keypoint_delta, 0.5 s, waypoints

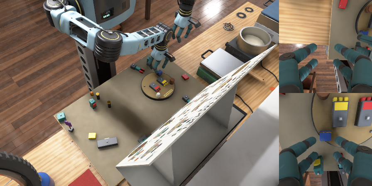R 112 863 784, -2 100 -2, -72 -3 -69, 36, tips 18 -26 131, 19 26 131, -19 24 131, -19 -24 131. L 222 752 893, 0 100 0, -71 0 -70, 34, tips 18 25 131, 19 -25 131, -19 -25 131, -19 25 131. Base. Camera 1796, 2 81 58, 100 -2 0

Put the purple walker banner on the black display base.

R430465439510501480492502528t500500500m500501500r500500500 L499500500498500496504500503t500500500i500500500m500500500r500500500 B500500500
